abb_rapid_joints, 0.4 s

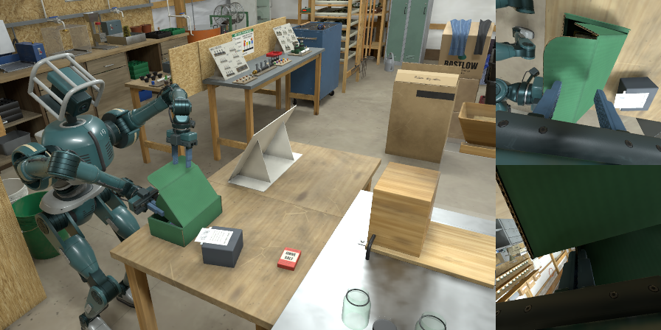R joints 111 10 -132 119 -159 94 139, 527 -67 912, 98 -9 -19, 11 99 8, 2. L joints 123 20 -107 69 -53 88 -44, 523 75 1046, 1 -18 -98, 100 -1 1, 52. Torso joints 278. Base. Camera 1421 -896 1696, -47 75 -46, 86 51 -4
T_ROB_R: MoveAbsJ [111.3,10.2,-132.0,118.9,-159.2,93.6,139.4], vmax, fine, tool0;
T_ROB_R: g_MoveTo 2.1;
T_ROB_L: MoveAbsJ [122.5,19.9,-107.3,69.4,-52.8,88.1,-43.9], vmax, fine, tool0;
T_ROB_L: g_MoveTo 52.0;
Set_torso [278.0];
Set_base [0.0,0.0,0.0];

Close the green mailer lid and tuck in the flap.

T_ROB_R: MoveAbsJ [111.6,10.3,-131.6,118.7,-158.0,92.8,138.5], vmax, fine, tool0;
T_ROB_R: g_MoveTo 0.4;
T_ROB_L: MoveAbsJ [114.4,15.0,-109.8,58.2,-49.1,92.5,-49.6], vmax, fine, tool0;
Set_base [0.1,-0.1,0.0];
